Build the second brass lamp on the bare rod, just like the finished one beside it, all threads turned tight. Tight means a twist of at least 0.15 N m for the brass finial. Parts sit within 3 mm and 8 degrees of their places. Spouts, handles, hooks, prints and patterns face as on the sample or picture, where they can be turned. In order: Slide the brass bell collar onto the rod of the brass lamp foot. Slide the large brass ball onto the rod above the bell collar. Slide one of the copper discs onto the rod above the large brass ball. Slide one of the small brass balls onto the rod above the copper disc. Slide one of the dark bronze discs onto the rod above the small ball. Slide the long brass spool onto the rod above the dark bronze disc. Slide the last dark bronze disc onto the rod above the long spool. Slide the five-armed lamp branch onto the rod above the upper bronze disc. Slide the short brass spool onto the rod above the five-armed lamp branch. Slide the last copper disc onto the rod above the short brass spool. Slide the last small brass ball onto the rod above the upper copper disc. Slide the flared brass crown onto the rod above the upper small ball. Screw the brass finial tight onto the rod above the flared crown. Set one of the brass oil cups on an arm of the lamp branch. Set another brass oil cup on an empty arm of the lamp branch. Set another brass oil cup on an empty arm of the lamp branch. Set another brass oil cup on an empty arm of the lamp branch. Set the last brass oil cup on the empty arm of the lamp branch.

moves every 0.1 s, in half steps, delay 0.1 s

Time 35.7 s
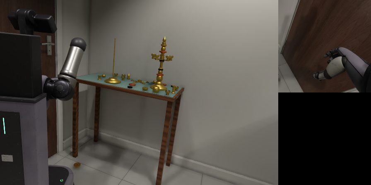C516 R350599567473594480404474507040t512503605i513575605m505537562r492533556e411516529

R502580557539500536500e515570573
R509590561542506533500e514578571
R519602564547512528500e513584567
R527612564552516519500e515590562
R539620562555520511500e516594556
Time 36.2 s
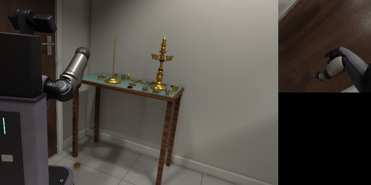C516 R350615580451587503413451497040t512503605i513575605m505537562r492533556e414530544

R550628556557524502500e517596550
R561634548558526492500e516600544
R570636539556526484500e514598536
R578636529554526474500e515594528
R582632518549524467500
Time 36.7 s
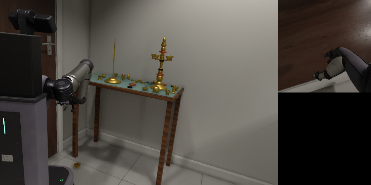C516 R360640592452577542413451491040t512503605i513575605m505537562r492533556e417549554

R584626506544520462500
R585618498540518459500
R581608490535514457500
R577594485529512458500
R568580480524508463500
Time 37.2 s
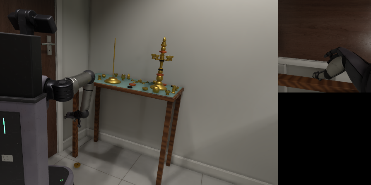C516 R377665595478569569403476493040t512503605i513575605m505537562r492533556e419567557

R557564480519506468500e510548498
R544550484514504473500e513534496
R532534488509504480500e510524498
hold
R509508494
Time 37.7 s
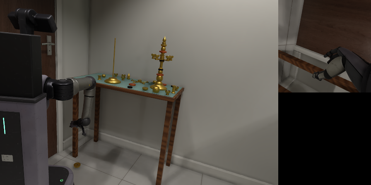C516 R389678592495562578400497495040t512503605i513575605m505537562r492533556e421576557

hold
R500500498
hold
hold
hold
R500506500
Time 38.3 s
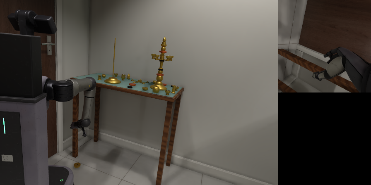C516 R390679592497562579400500496040t512503605i513575605m505537562r492533556e421576557

R500514500e498516500
R500524498e500526500
R498534498e500534500
R498544500e500544500
R498552500e500554500
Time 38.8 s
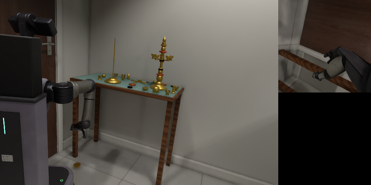C516 R390684592497562579400500496040t512503605i513575605m505537562r492533556e421580557

R500562500e500564500
R500570500e500570500
R500572500e498574500
R500570500e498570500
R498564498e500564500
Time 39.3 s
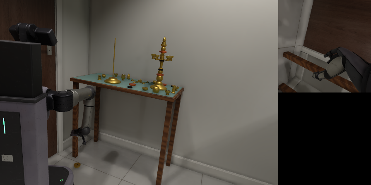C516 R390697592497562579400500496040t512503605i513575605m505537562r492533556e421593557

R500560498e500560500
R500558498e500558500
R500558500e500558500
R498558500e500560500
R498556500e500558500
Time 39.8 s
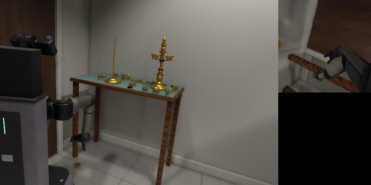C516 R390709592497562579400500496040t512503605i513575605m505537562r492533556e421605557

R500554500e500554500
R500552500e500554500
R500552500e500552500
R500554498e500556500
R500554498e500556500
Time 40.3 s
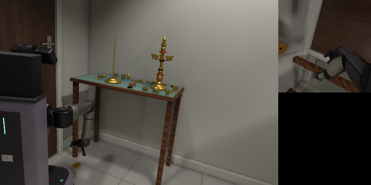C516 R390721592497562579400500496040t512503605i513575605m505537562r492533556e421617557

R500554498e500554500
R500554500e500556500
R500554500e500554500
R498554500e500556500
R498552500e500554500
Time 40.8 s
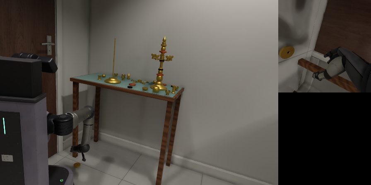C516 R390732592497562579400500496040t512503605i513575605m505537562r492533556e421628557

R498552500e500554500
R500552500e500554500
R500552500e500554500
R500550500e500552500
R500548500e500550500
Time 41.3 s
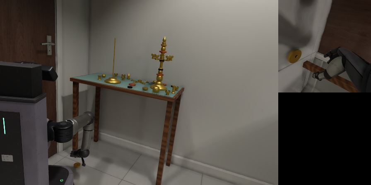C516 R390743592497562579400500496040t512503605i513575605m505537562r492533556e421639557

R500548500e500550500
R500548500e500550500
R500548500e500550500
R500548500e500548500
R500546500e500546500
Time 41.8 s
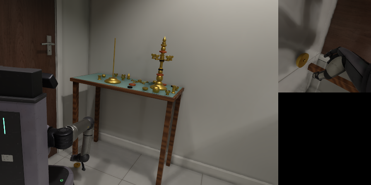C516 R390752592497562579400500496040t512503605i513575605m505537562r492533556e421649557

R500542500e502542500
R500532500e502532502
R500524500e504526499
hold
Re500506500
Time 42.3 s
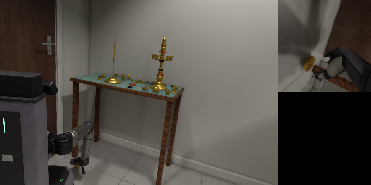C516 R390760592497562579400500496040t512503605i513575605m505537562r492533556e421657557

hold
hold
hold
hold
R495508507t500492500i500508500
R492516514
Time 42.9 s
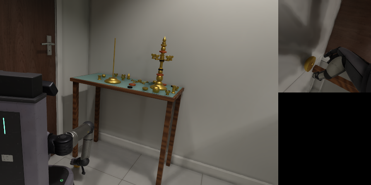C516 R390760592497562579400500496041t512503605i512576606m505537562r492533556e421657557

R493524519500498498500
R496528521
R498530523
R498532523t500504500i500497500
R499528520t500505500i500496500
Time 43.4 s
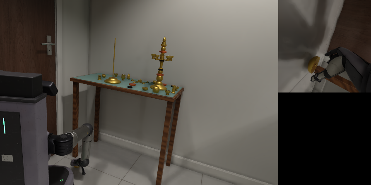C516 R389765596496562579400500495052t512495605i512583605m505537562r492533556e419662557

R499524518t500508500i500493500
R501520516t500511500i500489500
R500516514t500511500i500489500
R499510508t500510500i500490500
R499506504t501503500i501499500r500501499
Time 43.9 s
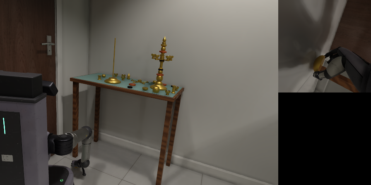C516 R389770599496562579400500495036t512506605i512572606m505537562r492533556e417667557

Rt502510500i501491500m500500498r500500498
Rt503518499i502483499m500500497r500500497
Rt502519498
Rt503521497i502480497m500500497r500500498
Rt502521497r500500498
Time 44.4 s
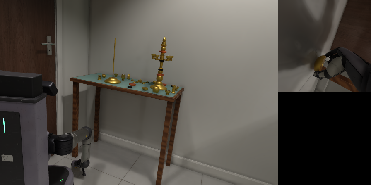C516 R389770600496562579400500495034t512508605i513571606m505537560r492534553e417668556

Rm500500497r500500498
Rr500500498
hold
R500498500500502500500m500500498r500500498
R500492500500504500500
R498482500498510500500
R496464499496518501500m500500498r500501499
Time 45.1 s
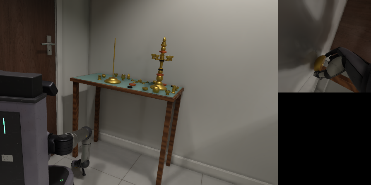C516 R389770600497562578400500496034t512508605i513571606m505537555r492534549e417668556

R494446499494526499500
R489432496490532500500
R486422492488534502500m500501499r500501499
R482416491488538502500
R480414487488538502500
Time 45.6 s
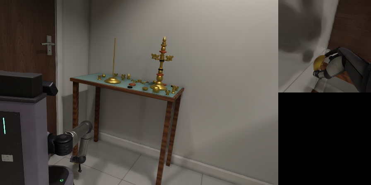C516 R388759599512566574401500516034t514508605i514571606m505537553r492535548e418657558

R475414486488540502500
R475416484489540504500e482416491
R473416482489540504500e480420487
R472418480489540506500
R470418479489540506500
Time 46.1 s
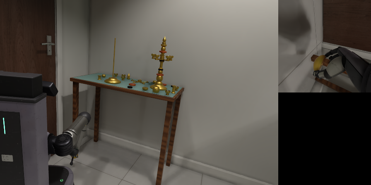C516 R384743596529573562409500542034t514508605i514571606m505538553r492535547e414640557

R470420479489540506500
R470422479489540506500
R470422479491540508500
R470424479491540508500
R470426481491540508500
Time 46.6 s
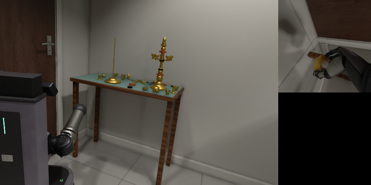C516 R378728591540579547424500565034t514508605i514571606m505538553r492535547e407624553

R472430480491540510500e472440464
R472432480491540510500e478448465
R472434480492540512500e480450465
R475436482494540511500
R477440484494540511500
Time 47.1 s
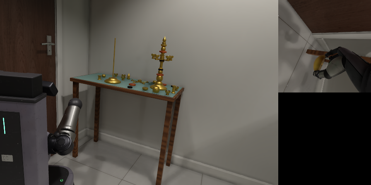C516 R373715587546584530445500584034t514508605i514571606m505538553r492535547e402612546

R480444487494540511500
R482448489496540511500
R484452491496540511500
R488458492496536511500
R491462495498532511500
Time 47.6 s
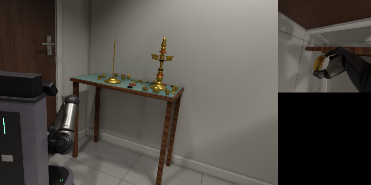C516 R369705584545588514470500595034t514508605i514571606m505538553r492535547e399605540

R495472497497526509500
R498478498499520506500
hold
R498492500500506502500
hold
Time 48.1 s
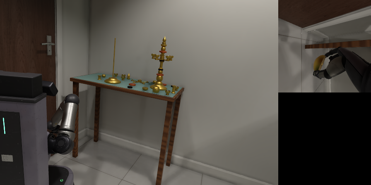C516 R368701583542590506485500599034t514508605i513571606m505538553r492535547e399603538

hold
Rt499520497r500501499
hold
hold
hold
R502498500
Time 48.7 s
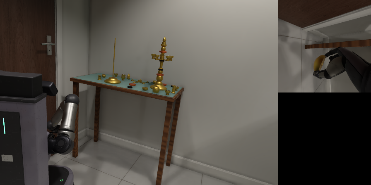C516 R368700584542591506486500599034t513508604i514571606m505538553r492536547e399603538

hold
hold
R500496500
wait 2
R500494500
R500490500
R500482498e502486500
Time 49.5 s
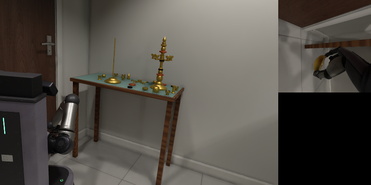C516 R369700584542591506486500599034t513508604i514571606m505538553r492536547e399603538

R498474498e502476500
R498464498e500466502
R500456500e500458502
R500446500e500448500
R500438500e502442498
